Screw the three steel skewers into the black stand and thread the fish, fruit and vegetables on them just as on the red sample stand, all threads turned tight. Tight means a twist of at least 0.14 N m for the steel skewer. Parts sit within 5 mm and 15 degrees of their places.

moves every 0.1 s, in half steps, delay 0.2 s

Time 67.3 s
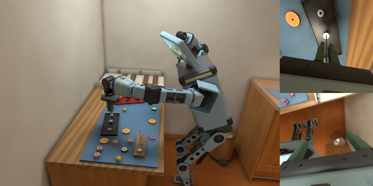C527 R589648705499600501510499599110e647632737 L452695555500600500403500524012e519639517

L502500501500392500500
L502500501501400498500
L500500500499436497500
hold
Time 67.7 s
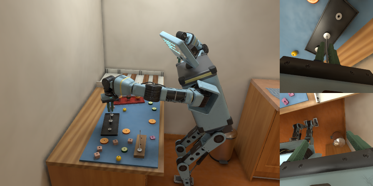C527 R589648705499600501511499599110e647632737 L452694555500600500414500448012e519637517

L500500500500498500500
L500500500500500500488
L500500500
hold
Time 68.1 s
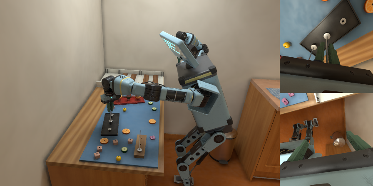C527 R589648705500600501511499599110e647632737 L452694555500600500420500440010e519637518

hold
L502502501500508500500
L502500501500546500500
L502500501501586498500
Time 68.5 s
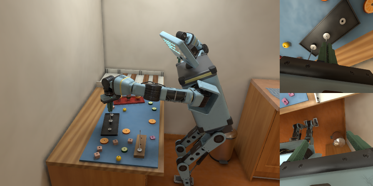C527 R589648705500600501510499599110e647632737 L452694555500600500419499441003e519636517

L502500501500606500500
L502500501502610501500
L502500501500608500500
L502500501500608500500
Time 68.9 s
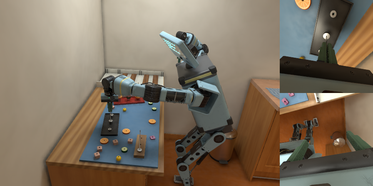C527 R589648705500600501510499599110e647632737 L452694555500600500400500509003e519638517

L500500500502608501500
L500500500502606501500e498502499
L499500502502606501500
L499500502502608501500
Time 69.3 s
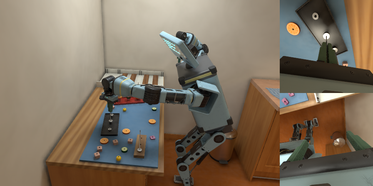C527 R589648705499600501510499599110e647632737 L452695555501600500438501579003e519640517

L499500502501608503500
L499500502501608503500
L499500502502608501500
L499500502502608501500
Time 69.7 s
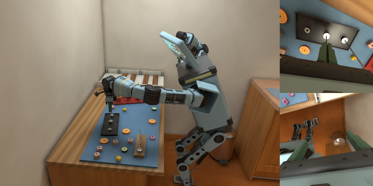C527 R589648705499600501510499599110e647632737 L452695555500600499515501599003e518641516

L499500502502608501500e502500497
L499500504502608501500
L499500504502608501500
L499500504502608501500
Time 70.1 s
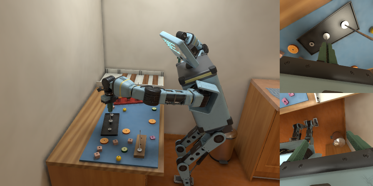C527 R589648705499600501511499599110e647632737 L452695555500600499582500558003e518642516

L501500503502608501500
L501500503502608501500
L499500504502608501500
L499500504501608503500
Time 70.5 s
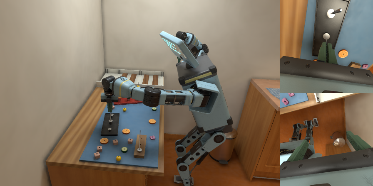C527 R589648705500600501510499599110e647632737 L452695555500600499600500490003e518643516

L501500503501610503500
L501500503501608503500e499498497
L501500503501608503500
L501500503501608503500
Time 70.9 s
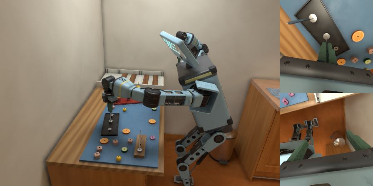C527 R589648705500600501511499599110e647632737 L452695555501600500553499415003e518644516

L501500503501608503500
L501500503502600501510
L501500503502564501509
hold
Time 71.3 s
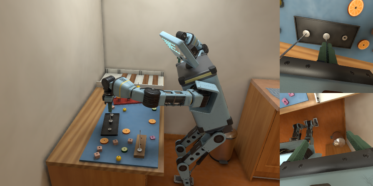C527 R589648705500600501511499599110e647632737 L452695555501600499485499401003e518645516

hold
L501500503502500501500
hold
hold
